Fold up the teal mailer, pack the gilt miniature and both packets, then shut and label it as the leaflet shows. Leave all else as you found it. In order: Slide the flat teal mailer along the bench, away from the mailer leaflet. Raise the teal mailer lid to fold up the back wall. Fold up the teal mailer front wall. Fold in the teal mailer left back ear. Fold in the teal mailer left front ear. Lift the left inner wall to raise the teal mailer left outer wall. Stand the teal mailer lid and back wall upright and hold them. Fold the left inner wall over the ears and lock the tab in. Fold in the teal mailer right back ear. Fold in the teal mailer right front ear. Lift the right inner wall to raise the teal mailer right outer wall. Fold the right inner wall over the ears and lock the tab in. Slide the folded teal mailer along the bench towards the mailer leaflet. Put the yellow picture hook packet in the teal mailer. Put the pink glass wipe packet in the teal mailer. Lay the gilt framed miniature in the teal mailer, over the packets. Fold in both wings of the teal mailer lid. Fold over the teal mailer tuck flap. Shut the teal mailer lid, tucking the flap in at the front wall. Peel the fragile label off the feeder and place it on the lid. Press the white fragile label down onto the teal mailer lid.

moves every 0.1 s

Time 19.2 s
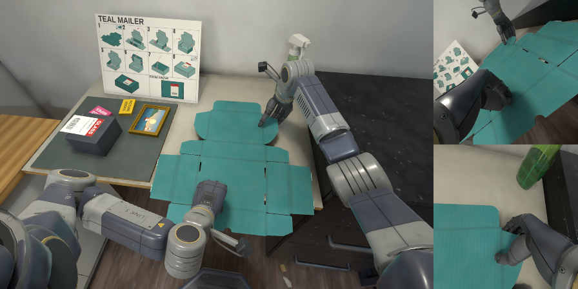C552 R543639380460589478551542575060t515509624i521584626m504585625r487585622l472586609e572597298 L501644305508596527474528408000t514463626i521449626m504450625r488449622l472409609e418610295 E508552

R499500490 L500503503501500500500t503483494i499508497m500503498
Lt504475489i499512495m500505497l500501500
L499502503t505467484i498515493m501507496
Rt500501500 Lt505471485l500502501
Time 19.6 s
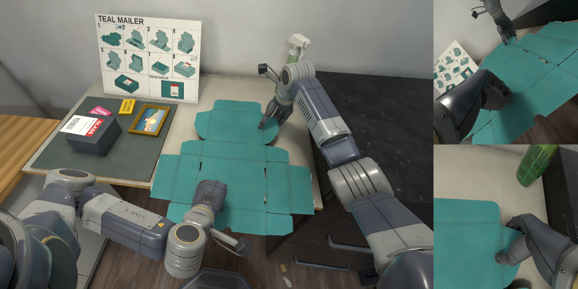C552 R543639379460589477551542575060t515509624i521584626m504585625r487585622l472586609e573599296 L501644306508596528474529408000t514455623i523451625m504451624r488449622l472411609e417609295 E508552

Lt504477488i497512494m501506497l500502501
Lt504478489i497513494
Lt505475487i497516493l501501500
R500499499t500499500 Lt505475487i498517492l501499500
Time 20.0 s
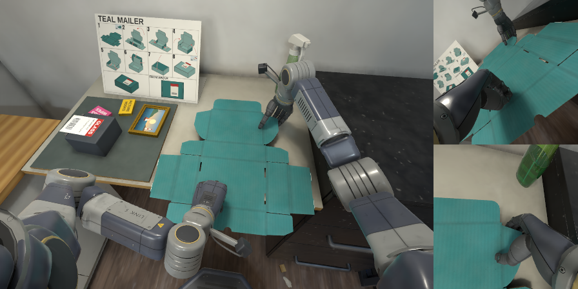C552 R543639379460589477551542575060t515510624i521584626m504585625r487585622l472586609e573599296 L501644306508596528474529408000t514455623i522450625m505451624r488449622l472413610e417609295 E508552

hold
hold
R500499499 L499494504503498500500i496514493
L499489509507496499500
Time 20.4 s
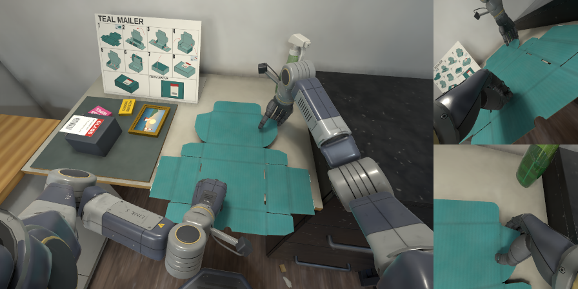C552 R543639379460589477551542575061t515509624i521584626m504585625r487585622l472586609e573599296 L501642307508595531476532409000t514454622i523452625m505451625r488449622l472411609e418610295 E508552

L499491513510495498500m500507496l500501500
L499497515512494498500
L499499515513494497500
L500500515514494497500l500501500
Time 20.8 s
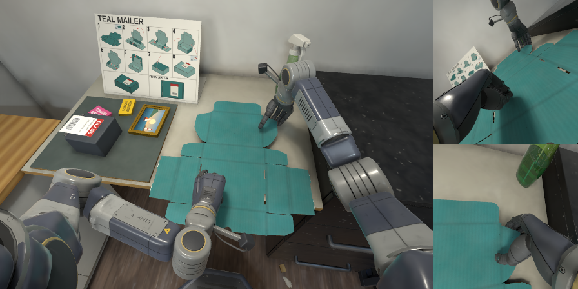C552 R543638378460589477551542575061t515509624i521584626m504585625r487585622l472586609e573599296 L501640315508587549485549414000t514453622i523452625m504451624r488449622l472412609e420610295 E508552

L500501516514494497500
R500500499 L500502515512494498500l500501500
R499503499 L499504509508496499500t504483492i497510495m501505497
R499506498 L499508502t502492496i498505498m500502499
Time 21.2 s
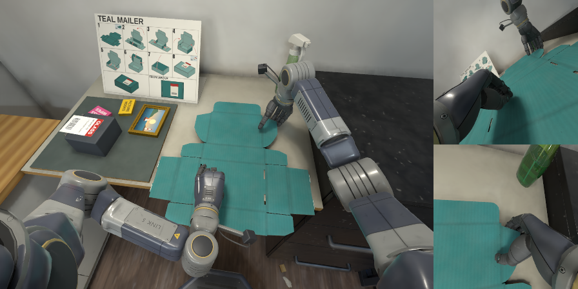C552 R543639379460589477551542575060t515509624i521584626m504584625r488584621l472586609e572599296 L500642320506579561492562422000t514453622i523451625m504451624r488449622l472414609e422612295 E508552

R499508498 L500510499t501501500i498501500m500500501
R498508497 L500510499t500503500i498500500m500500501l500499500
R497491495499499500500r500502501 L500508499i499502499
R497475493499498500500 Lt502494497i499508497m500504498l501500500
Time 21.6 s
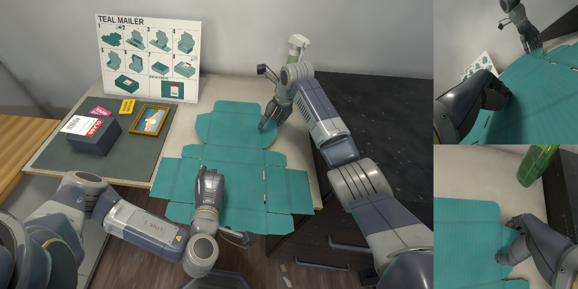C552 R543637378461589477550541576061t515509624i521585626m504584625r488586622l472586609e572599296 L501644321506578562492563422000t513453621i522449626m503449626r488449622l472413609e422613295 E508552

R499476497 Lt501499500i499505498m500505498r500504500
R500490498500499501500 Lt502500501i499503499m501505499
hold
Ri499499499 Li499503499l499499500
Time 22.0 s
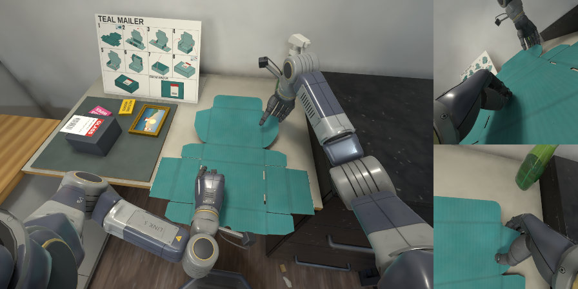C552 R543633377460589477549542576061t515509624i521585625m504585625r488586622l472586609e573598297 L501644321506578562492563422000t513453621i522449626m503449626r488453622l473413609e423613295 E508552

hold
hold
R500499500i500499500
R500499501r500499500
hold
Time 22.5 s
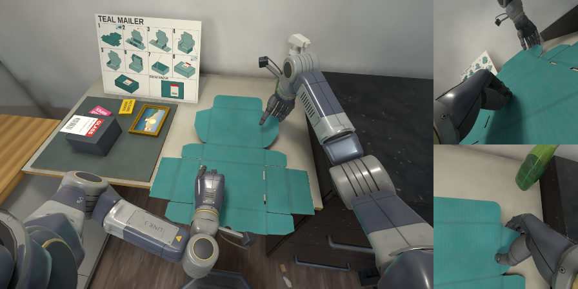C552 R543633378460589477549542576061t515509624i521584625m504585625r488585622l472586609e573598297 L501644321506578562492563422000t513453621i522449626m503449626r488453622l472412609e423613295 E508552

Ri500499501
R500500499
hold
R499490495501499499500e506498499
R498473486502496498500
R498462479504494498500i501498500
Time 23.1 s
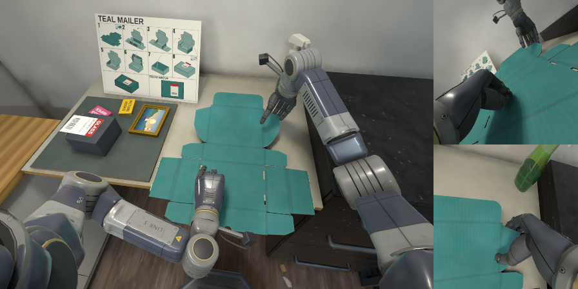C552 R542627375462590477548540578061t515509624i521585626m504585625r488585622l472586609e576597296 L501643321506578562492563422000t513453621i522449626m503449626r488453622l472412609e423613295 E508552

R498461474505493497500i501497500
R497464470507492496500
R496469465510490495500r500499499
R497473461511489495500
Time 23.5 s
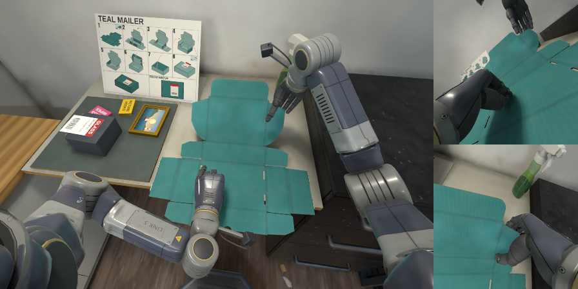C552 R542612363470594485540527588061t515509624i522585626m504585625r488585622l472586609e581601292 L501643321506578562492563422000t513453621i522449626m503449626r488453622l472412609e423613295 E508552

R497476459509488496500e515509485
R497480457508487497500i499497499e515509485
R498484456508486498500e513511483 Le500498502
R499488455508484498500e513513480
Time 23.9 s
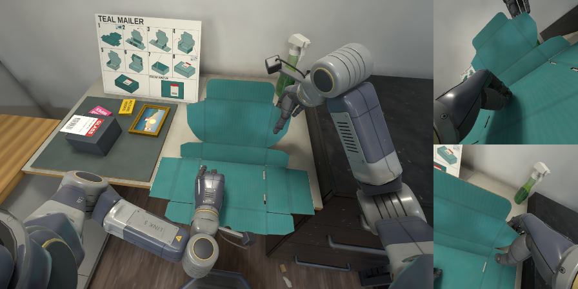C552 R541603345477597494523512597060t515509624i521583625m504585625r488585621l472586609e588606285 L501644321506578562492563422000t513453621i522449626m503449626r488453622l472412609e423613296 E508552

R500493455508482498500i500499500r500499501e522509474 Li499505498m501505498
R500499456508480499500r500500501e530506467
R500505458507477499500e523513462
R500510464505475499500e511519463
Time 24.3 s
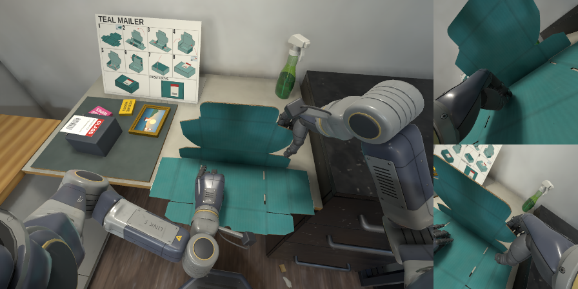C552 R542602326480598500493498600061t515509624i521584625m504585625r488585622l472586609e597611271 L501644321506578562492563423000t513453621i522449626m504449627r488453622l472412609e423612296 E508552

R500513473503475497500
R501515481501475494500i499499501
R501516487501475493500
R500517490501475492500
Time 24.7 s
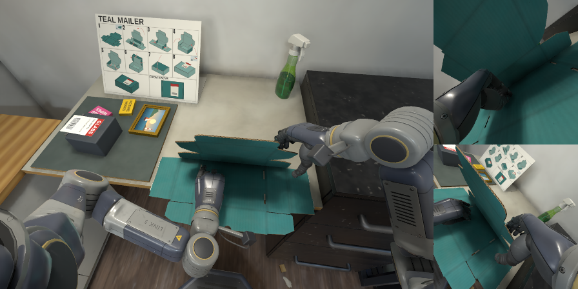C552 R543609317488599498456497590061t515509624i520584626m504585625r488585622l472586609e599616260 L501644321506578562492563422000t513453621i522449626m504449627r488453622l472412609e423612296 E508552

R499518492502475491500i500498500
R500518494503475490500
R499517494503476489500i501499500e505498495
R499513496503482492500e505497497
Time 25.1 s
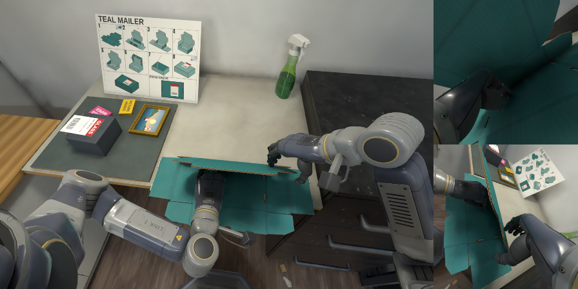C552 R543616314503600500426502567060t515509624i520583626m504585625r488585622l472586609e600617257 L501644321506578562492563422000t513453621i522449626m504449627r488453622l472412609e423612296 E508552

R499506498501491496500e502499499
R500502499500498499500i501500500
R500500500
hold
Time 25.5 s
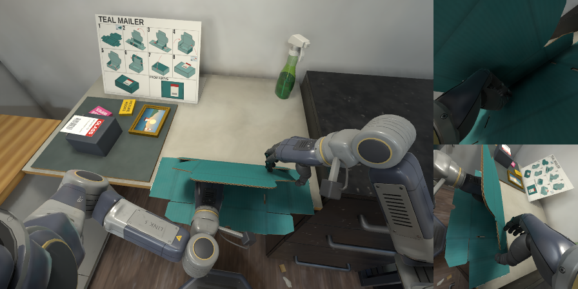C552 R543618314506600502421504561061t515509624i521584626m504585625r488585622l472586609e600617257 L501644321506578562492563422000t513453621i522449626m504449627r488453622l472412609e423612296 E508552

R500495501499506503500
R500487504497517507500
R500481507496525510500
R500479509497528511500i500500499
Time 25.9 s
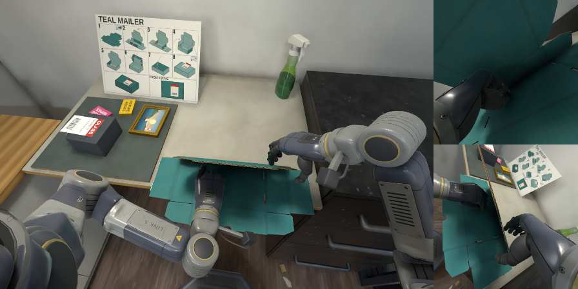C552 R543613315497600498437500577061t515509624i521584626m504585625r488585622l472586609e599617258 L501644321506578562492563422000t513453621i522449626m504449627r488453622l472412609e423612296 E508552

R499480512497529510500
R499481515497529509500
R499482522498529507500e501486525
R498484529497529505500e500481531
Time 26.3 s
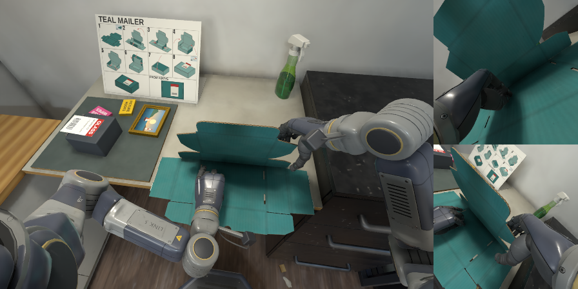C552 R542605322482598498476497597061t515509624i521585625m504585625r488585622l472586609e599613266 L501644321506578562492563423000t513453621i522449626m504449627r488453622l472412609e423612296 E508552

R498489538495528503500i500500501e495477536
R499495546492526502500e490475538
R499502550491522501500e487477535
R500510550491519501500e484482529
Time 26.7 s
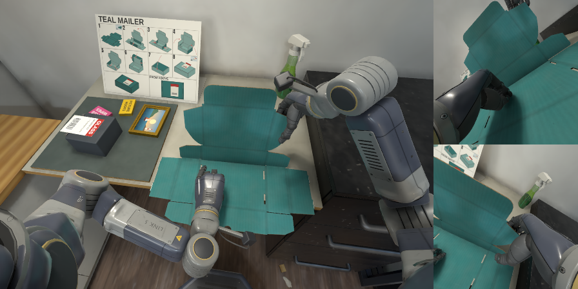C552 R542602339478597496511507599061t515509624i521585626m504585625r488585622l472586609e595603282 L501644321506578562492563423000t513453621i522449626m504449627r488453622l472412609e423612296 E508552

R501517549491518502500e483487523
R502523547491516503500e483489520
R506520535493511502500 L499499500497501500500
R512510515497505501500 L500485500495502501500
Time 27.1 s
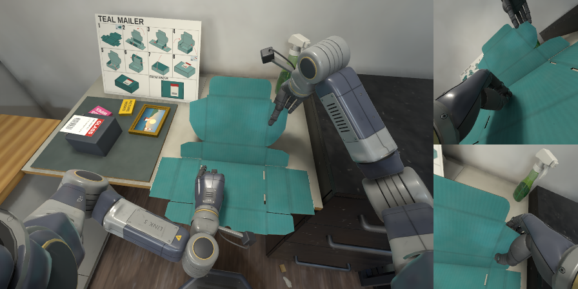C552 R542610360473595487536523591061t515509624i521585626m504585625r488585622l472586609e588597290 L501643321506579561492561422000t513454622i522450626m504450626r488453622l472412609e422612296 E508552

R517502501 L500476501492503502500m500502498r500496500
R518499495 L500476504488505503500t503496499
R518499495 L500480508485506503500t503495499
R517499496 L500482510485507503500t503493498i499504498m501503498e486484505
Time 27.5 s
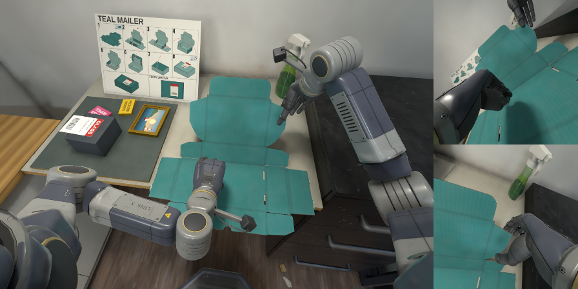C552 R550611360472595487537523590061t515509624i521585626m504585625r488585622l472586609e591599288 L501634323506588546484547413000t513455623i522451625m504450626r488449622l472412609e418608297 E508552

R517498497 L500483510485507503500t503492498i499505498e489484506
R517498498 L500483510485507503500t503494498i499504498e492486506
R513498497 L501486506488505502500t503496499i499503499m500502499e495490506
L501493501t502502500i500499500m499501499
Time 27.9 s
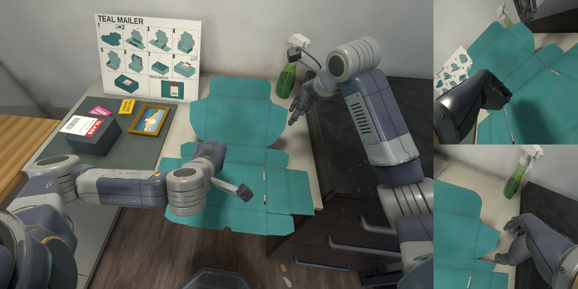C552 R557610359472595487536523590061t515509624i521585626m504585625r488585622l472586609e594599285 L501628326506596526474526407000t513455623i521451625m504449626r488449622l472412609e414602299 E508552

R501499498 L500498499m499500499
hold
Lt502500500
Lm500501500
Lt501499500i501499500
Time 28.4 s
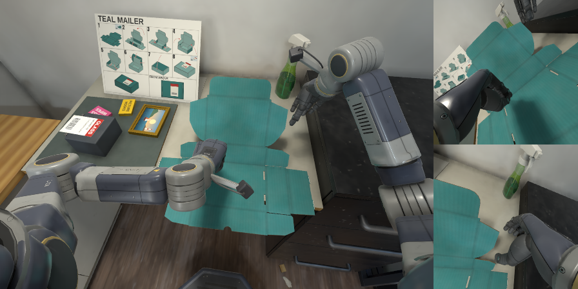C552 R557610359472595487536523590061t515509624i521585626m504585625r488585622l472586609e594599285 L501627326506597525474526407000t512457623i521451625m503449626r488449622l472412609e414602299 E508552

L500501499
Lt501500499
hold
Lm501502499
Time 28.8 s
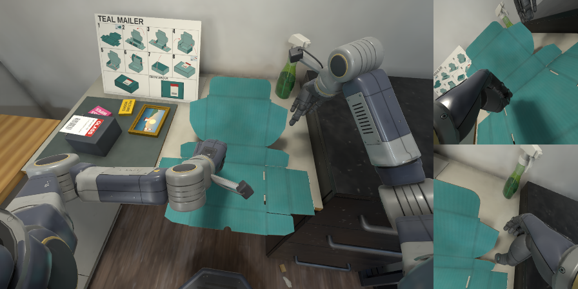C552 R557610359472595487536523590061t515509624i521585626m504585625r488585622l472586609e594599285 L501628326506597525474526407000t512458622i522452625m503449626r488449622l472412609e414602299 E508552

Lt501500500
B499500500
Li501497501 B492499500
B479498500
B464496501
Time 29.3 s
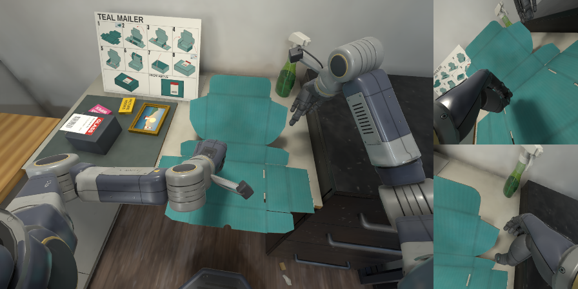C552 R557611358472595486536523590061t515509624i521585626m504585625r488585622l472586609e594599282 L501628325506597524474525407000t513458622i523451625m504450625r488449622l472412609e414602297 E508552

B453494501
R500497493 B446493501
B443494501
B445494502
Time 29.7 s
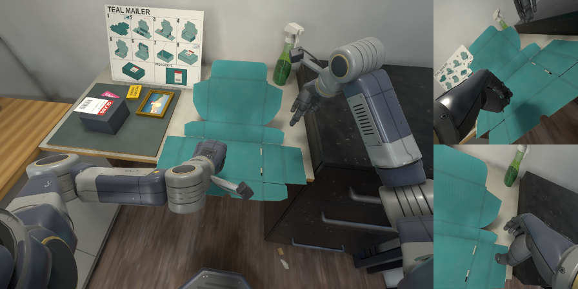C552 R557610359472595487536522590061t515509624i521585626m504585625r488585622l472586609e594599285 L501627326506597525474526407000t513458622i523451625m504450625r488449622l472412609e414602300 E508552

Li500499500 B453495501
B464496501
B477497501
Lt501499500
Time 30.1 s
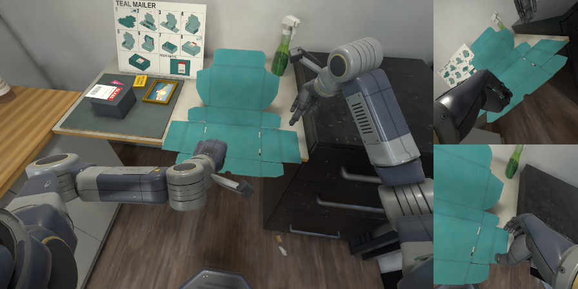C552 R557610360472595487536522590061t515509624i521585626m504585625r488585622l472586609e594599287 L501628327506597525474526407000t513458622i522452625m504450625r488449622l472412609e415602301 E508552

hold
hold
hold
Li500497501
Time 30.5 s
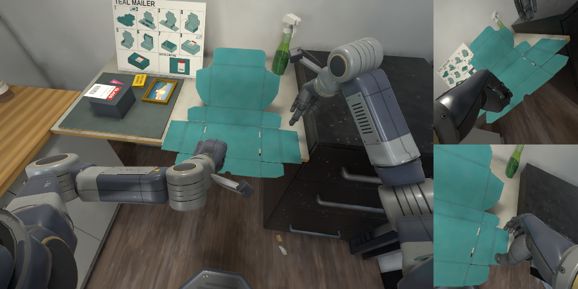C552 R557611359472595487536523590061t515509624i521585626m504585625r488585622l472586609e594599284 L501628326506597525474525407000t513458622i522452625m504450625r488449622l472412609e414602298 E508552

hold
hold
hold
hold
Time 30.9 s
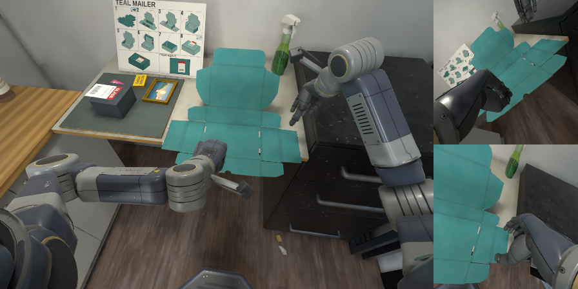C552 R557610359472595487536523590061t515509624i521585626m504585625r488585622l472586609e594599285 L501628326506597525474526407000t513458622i522450625m504450625r488449622l472412609e414602300 E508552

hold
R491504500503489499500t500505500i500496500m500495500r500495500l500494500 L498503500502505499500t500501500i501497501m500500499r500499500
R482510501505478498500 L496506502504509498500t500510502i501489503m500493501r499490502
R478513501506474497500t500505500i500496500m500495500r500495500l500495500 L494507503505511497500t500526502i503474503m499472503r499475502
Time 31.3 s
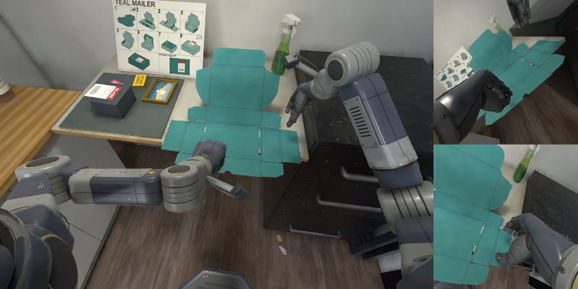C552 R553613360476596486521519596055t515512624i521582626m504581625r488581622l472581609e594601284 L500629327509596527468529410000t513459623i523447627m504448625r488447622l472412609e409601297 E508552

R478512502506473497500t500504500i500495500m500495500r500495500l500495500 L494508503504511497500t500533501i501466501m500472501r500472500
R479513502506473497500t500504500i500495500m500495500r500495500l500494500 L494508504504511497500t501526500i500475499m500474499r500480499
R480513502506474497500t500504500i500495500m500495500r500495500 L495508504504511497500i498484497r501491499
R480512502506474498500t500504500i500494500m500495500r500494500l500495500e498502500 L495508503504511497500t501505500r500493499
